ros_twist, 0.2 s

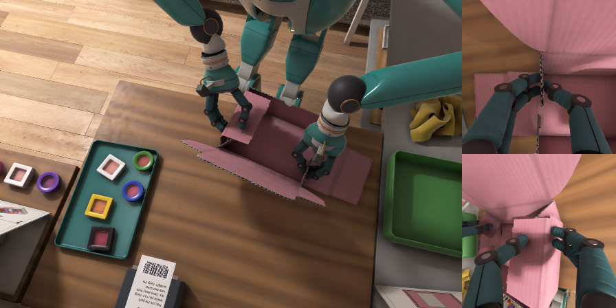R 474 56 83, 43 48 -76, 16 -87 -46, 38, tips 0 -27 145, 12 27 146, -12 29 146. L 490 271 57, 33 1 -95, 1 -100 -1, 0, tips 0 11 145, 12 -4 146, -12 -2 146. Base. Camera 822 241 817, -34 -19 -92, -46 89 -1

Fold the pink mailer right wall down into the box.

right_twist: {linear: {x: 0.003, y: -0.004, z: 0.006}, angular: {x: 0.29, y: 0.00, z: 0.00}}
right_gripper: {position: 0.037}
right_thumb: {thumb_x: 0.000, thumb_y: 0.000, thumb_z: 0.000}
right_index: {index_x: 0.000, index_y: 0.000, index_z: 0.000}
right_middle: {middle_x: 0.000, middle_y: 0.010, middle_z: 0.003}
left_twist: {linear: {x: -0.004, y: -0.001, z: -0.002}, angular: {x: 0.01, y: -0.06, z: 0.00}}
left_gripper: {position: 0.000}
left_thumb: {thumb_x: 0.000, thumb_y: 0.000, thumb_z: 0.000}
left_index: {index_x: 0.000, index_y: 0.000, index_z: 0.000}
left_middle: {middle_x: 0.000, middle_y: 0.000, middle_z: 0.000}
cmd_vel: {linear: {x: 0.000, y: 0.000}, angular: {z: 0.00}}
